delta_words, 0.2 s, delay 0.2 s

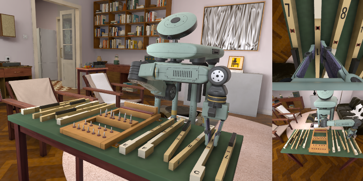R 298 307 690, 0 100 0, -85 0 52, 14. Base. Camera 1229, 1 18 98, 100 -4 0

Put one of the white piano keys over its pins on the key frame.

R up 12 close 14
